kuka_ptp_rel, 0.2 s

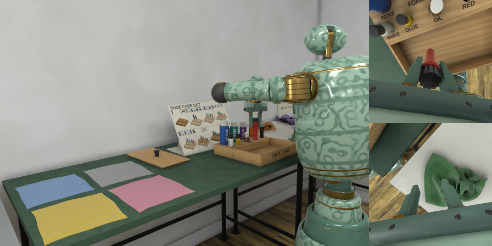R joints 88 72 -76 115 128 -117 21, 431 -358 186, 1 1 -100, 87 -50 0, 44. L joints 94 22 -86 109 125 -115 95, 418 47 171, 0 0 -100, -51 -86 0, 33. Torso joints 302. Base. Camera -557 1256 466, 78 -60 -18, -61 -79 -3

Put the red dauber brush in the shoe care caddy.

R: PTP_REL {A1 0.13, A2 0.05, A3 0.04, A4 0.09, A5 0.16, A6 -0.14, A7 0.13}
L: PTP_REL {A1 -0.49, A2 -6.84, A3 0.80, A4 -8.41, A5 -0.03, A6 -1.28, A7 -5.34}
L: GRIP(29.1)
